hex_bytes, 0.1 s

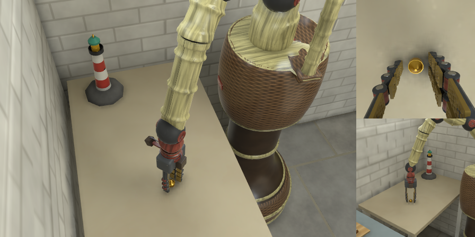R -16 1063 631, 0 100 0, 54 0 84, 45. Camera 1086, 0 76 65, 100 -1 0

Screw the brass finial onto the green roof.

800800800800800800F6F
